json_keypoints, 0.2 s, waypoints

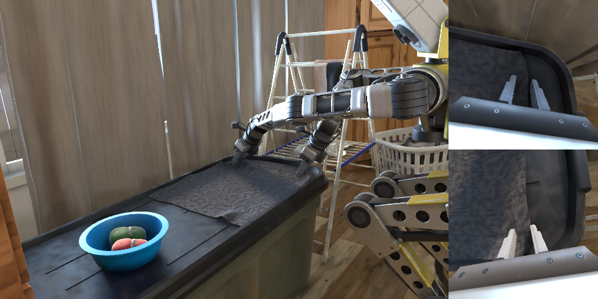R 419 75 457, 47 5 -88, 11 -99 1, 30. L 711 75 459, 61 -3 -79, -5 -100 0, 30. Camera -188 1173 917, 64 -72 -28, -76 -64 -7
{"right": {"points": [362.2, 70.0, 562.7, 416.0, 100.3, 456.9, 421.3, 50.6, 457.1]}, "left": {"points": [637.8, 79.1, 553.5, 710.1, 50.1, 458.9, 712.6, 99.8, 458.6]}}

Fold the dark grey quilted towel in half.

{"right": {"points": [360.4, 68.3, 575.3, 413.8, 100.9, 469.5, 419.4, 47.3, 469.5]}, "left": {"points": [636.2, 77.9, 566.0, 708.4, 47.0, 471.4, 711.0, 100.7, 471.1]}}
